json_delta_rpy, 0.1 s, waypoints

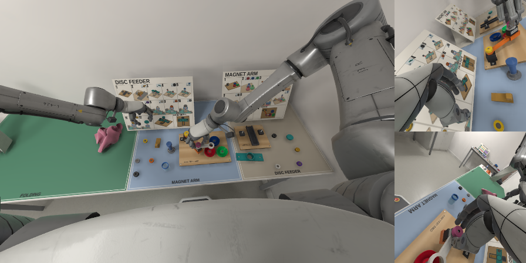R 420 -37 121, 2 0 -100, -14 99 0, 28, tips 15 28 135, 25 72 135, 7 73 135, -11 43 71. L 576 238 132, 0 -1 -100, -51 86 0, 41, tips 14 -22 134, 25 -79 136, 7 -80 135, -11 -43 71. Base. Head -5 57. Camera 126 -5 693, 54 -5 -84, -9 -100 0

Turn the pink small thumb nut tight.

{"right": {"position": {"x": 0.8, "y": -0.2, "z": 1.0}, "rotation": {"roll": -0.2, "pitch": 0.6, "yaw": 37.4}, "thumb": {"thumb_x": -0.1, "thumb_y": 0.0, "thumb_z": -0.5}, "index": {"index_x": 1.0, "index_y": -0.3, "index_z": 0.0}, "ring": {"ring_x": 0.0, "ring_y": 0.2, "ring_z": -0.2}}, "left": {"position": {"x": 0.1, "y": 0.1, "z": -0.1}, "rotation": {"roll": -0.2, "pitch": 0.1, "yaw": -0.2}, "thumb": {"thumb_x": -0.1, "thumb_y": -0.4, "thumb_z": 0.0}, "index": {"index_x": 0.0, "index_y": 0.3, "index_z": -0.1}, "ring": {"ring_x": 0.0, "ring_y": 0.1, "ring_z": -0.3}}, "base": {"forward": 0.1, "left": 0.1, "turn_left": 0.0}, "head": {"pan": 0.7, "tilt": -0.3}}
